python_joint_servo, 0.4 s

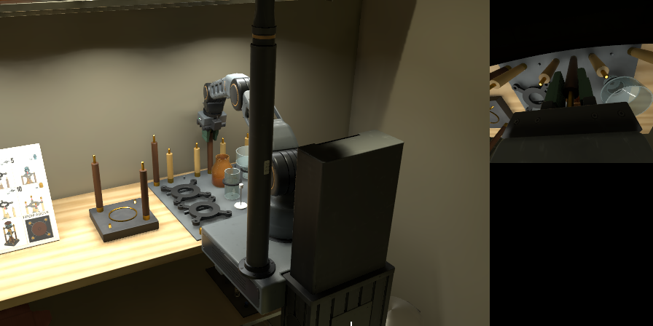R joints 10 59 52 3 55 -12, 710 -107 158, 24 0 -97, 1 -100 0, 22. Torso joints 588. Base. Camera -929 735 880, 78 -47 -41, -51 -86 2
arm.servo_j([0.177, 1.038, 0.909, 0.056, 0.954, -0.218])
arm.gripper.move(0.022)
torso.move(0.588)
base.move(0.000, 0.000, 0.000)

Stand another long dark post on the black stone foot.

arm.servo_j([0.177, 1.029, 0.906, 0.056, 0.966, -0.217])
arm.gripper.move(0.000)
